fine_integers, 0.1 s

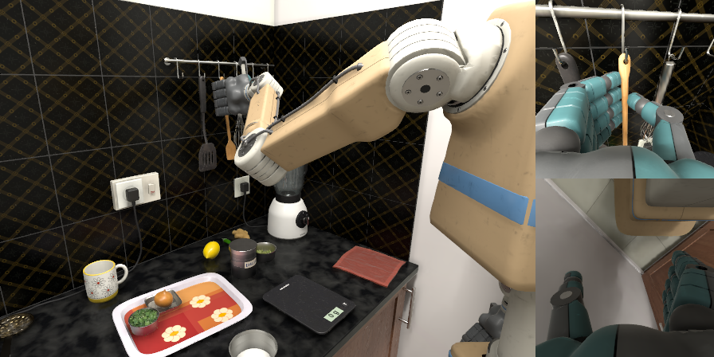R 278 -190 688, 0 0 -100, 0 100 0, 156, tips 0 -96 181, 43 93 184, 14 93 184, -14 93 184, -43 93 184. L 760 610 1392, 82 55 -16, 56 -83 3, 6, tips 0 18 180, 43 -15 183, 14 -15 183, -14 -15 183, -43 -15 183. Camera -463 468 1451, 96 -1 -28, -1 -100 0
27760,-18994,68840,-3,-31397,32,15640,0,-9586,18061,4273,9291,18365,1424,9291,18365,-1424,9291,18365,-4273,9291,18365,75975,60984,139224,-20435,-6614,-17651,622,0,1751,17955,4273,-1450,18286,1424,-1450,18286,-1425,-1451,18286,-4273,-1451,18286

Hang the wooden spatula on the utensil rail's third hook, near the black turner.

27763,-19000,68829,-4,-31406,17,15640,0,-9581,18064,4273,9284,18368,1424,9284,18368,-1424,9284,18368,-4273,9284,18368,76398,61404,139026,-19820,-6282,-18109,0,0,-89,17224,4273,-490,17902,1424,-490,17902,-1424,-490,17902,-4273,-490,17902
